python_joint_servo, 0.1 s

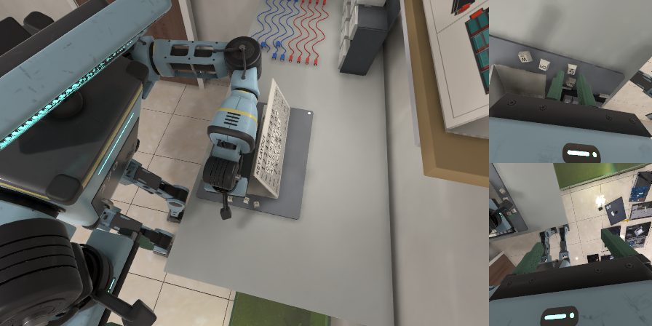R joints 19 136 36 120 141 -85 46, 344 -262 335, 0 0 -100, 0 -100 0, 110. L joints 120 14 -103 106 90 -85 6, 409 28 38, 0 13 -99, -100 -6 -1, 26. Torso joints 413. Base. Camera 530 -233 770, -12 46 -88, 97 24 -1
right.servo_j([0.337, 2.378, 0.636, 2.086, 2.466, -1.490, 0.799])
right.gripper.move(0.110)
left.servo_j([2.088, 0.236, -1.794, 1.857, 1.578, -1.487, 0.102])
left.gripper.move(0.026)
torso.move(0.413)
base.move(0.000, 0.000, 0.000)

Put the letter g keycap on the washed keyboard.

left.servo_j([2.075, 0.235, -1.807, 1.856, 1.559, -1.479, 0.111])
